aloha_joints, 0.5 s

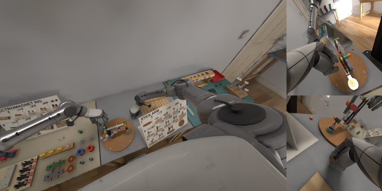R joints 46 36 -82 76 103 -41 -77, 522 -133 17, 0 -1 -100, -26 97 -1, 7, tips 16 38 135, 26 60 136, 7 62 135, -11 44 70. L joints 47 53 -69 113 93 -53 -34, 469 126 214, -21 1 -98, 6 100 0, 11, tips 16 -37 134, 25 -64 135, 7 -64 135, -11 -65 131. Torso joints 945. Base. Head -24 52. Camera 125 -30 857, 56 -25 -79, -41 -91 0
[0.819, 0.930, -1.202, 1.969, 1.622, -0.930, -0.588, 0.10, 0.016, -0.037, 0.134, 0.025, -0.064, 0.135, 0.007, -0.064, 0.135, -0.011, -0.065, 0.131, 0.808, 0.623, -1.438, 1.322, 1.804, -0.723, -1.342, 0.07, 0.016, 0.038, 0.135, 0.026, 0.060, 0.136, 0.007, 0.062, 0.135, -0.011, 0.044, 0.070, 0.945, 0.000, 0.000, 0.000, -0.420, 0.908]

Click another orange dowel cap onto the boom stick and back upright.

[0.820, 0.931, -1.201, 1.971, 1.623, -0.931, -0.587, 0.11, 0.017, -0.037, 0.134, 0.025, -0.064, 0.135, 0.007, -0.064, 0.135, -0.011, -0.065, 0.131, 0.848, 0.681, -1.463, 1.429, 1.799, -0.701, -1.274, 0.00, 0.017, 0.049, 0.131, 0.025, 0.054, 0.134, 0.006, 0.057, 0.133, -0.011, 0.044, 0.065, 0.945, 0.000, 0.000, -0.001, -0.421, 0.908]
